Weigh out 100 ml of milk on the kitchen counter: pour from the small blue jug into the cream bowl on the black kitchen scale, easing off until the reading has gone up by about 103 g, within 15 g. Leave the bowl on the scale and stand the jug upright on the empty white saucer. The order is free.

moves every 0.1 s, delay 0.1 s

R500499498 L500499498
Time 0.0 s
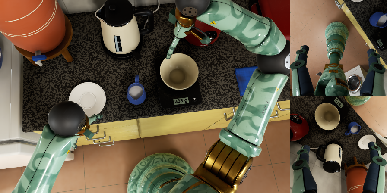C574 R520642325500600500438500422083t500451596i500549597e573628306 L460658270500600500562500579083t500550596i500451597e442626211

R493504495498498501500 L500499497
R482511491495495503500e490504506 L500499495
R471519484491492505500 L498500492
R463526477487489506500 L497500489
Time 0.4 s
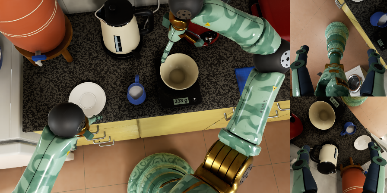C574 R514645322497600495442494419083t500450596i500549597e571629307 L460658269500600500562500579083t500550596i500451597e441626210

R460530470483489508500 L495499486
R460532465480490509500 L495499483
R463532462477491509500 L494499480
R466530458474493509500 L493499478
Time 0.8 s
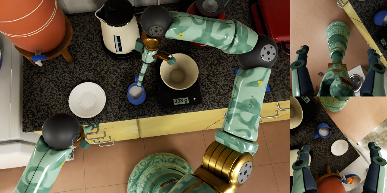C574 R497659309489594467458465416083t500450596i500549597e564631311 L458658263500600500562500579083t500550596i500451597e439627205

R470527456471496509500e482514508 L493500477
R474523455469499509500e484515507 L493500476
R478518458468502508500 L492499475
R482513463467505507500 L492499475
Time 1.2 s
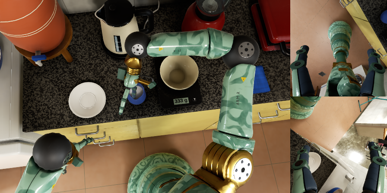C574 R484670290480568429469427439083t500450596i500549597e556637314 L455658254500600500562500579083t500550596i500451597e436628196

R486509470467508505500 L492499476
R489506476468511503500 L492499476
R491504483469513501500 L493500476
R493503490469514500500 L493500478
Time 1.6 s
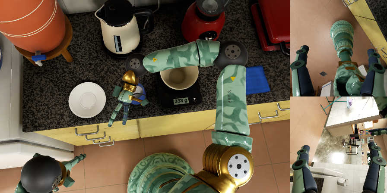C574 R477673277466525410469406485083t500450596i500549597e554648316 L451658244500600500562500579083t500550596i500451597e434630186

R496504497470515498500 L494499480
R498505503471517496500 L495499482
R500507509472518495500 L496499485
R501510514473519493500 L497500488
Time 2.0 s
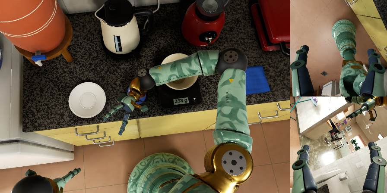C574 R475675277444487418468412535083t500450596i500549597e558658316 L448658235500600500562500579083t500550596i500451597e433632177

R504514518473520491500 L498500492
R508518521474520490500 L499499495
R512521523476521489500 L500499497
R516525525477521487500
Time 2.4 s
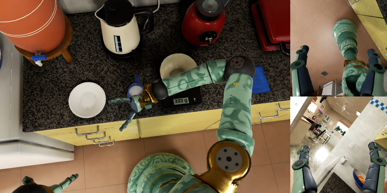C574 R476681285423470443473435571083t500450596i500549597e566665314 L447658233500600500562500579083t500550596i500451597e433633174

R520529526478521486500
R525532526479522484500
R530534524480521482500
R535535523481521482500
